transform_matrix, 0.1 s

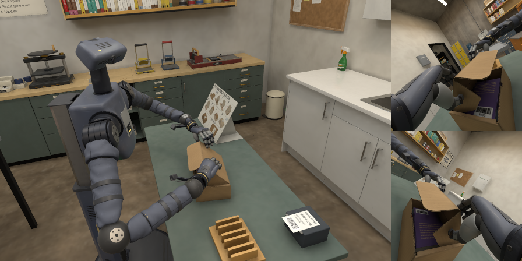R 459 -106 958, 29 61 -74, 43 61 67, 42, tips 14 17 124, 20 75 125, 4 73 125, -12 69 122, -27 71 109. L 463 102 957, 26 -62 -74, -41 63 -66, 32, tips 14 -28 123, 20 -77 125, 4 -73 124, -13 -78 122, -27 -80 109. Base. Camera 347 -1027 1664, 6 88 -47, 99 -10 -6
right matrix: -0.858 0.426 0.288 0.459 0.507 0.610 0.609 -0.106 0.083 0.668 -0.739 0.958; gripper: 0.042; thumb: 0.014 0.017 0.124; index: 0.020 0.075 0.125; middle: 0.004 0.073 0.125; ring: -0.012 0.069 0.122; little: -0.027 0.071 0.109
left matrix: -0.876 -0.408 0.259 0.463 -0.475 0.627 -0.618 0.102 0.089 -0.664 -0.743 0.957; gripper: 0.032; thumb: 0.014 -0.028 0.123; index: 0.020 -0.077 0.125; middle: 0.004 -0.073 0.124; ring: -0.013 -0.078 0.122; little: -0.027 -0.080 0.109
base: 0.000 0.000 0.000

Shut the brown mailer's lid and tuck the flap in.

right matrix: -0.869 0.381 0.314 0.453 0.493 0.624 0.606 -0.106 0.035 0.682 -0.731 0.952; gripper: 0.026; thumb: 0.015 0.022 0.124; index: 0.020 0.070 0.124; middle: 0.004 0.072 0.125; ring: -0.012 0.068 0.122; little: -0.027 0.070 0.109
left matrix: -0.891 -0.353 0.286 0.457 -0.454 0.643 -0.618 0.103 0.034 -0.680 -0.733 0.950; gripper: 0.030; thumb: 0.015 -0.029 0.123; index: 0.020 -0.076 0.125; ring: -0.013 -0.075 0.122; little: -0.027 -0.078 0.109
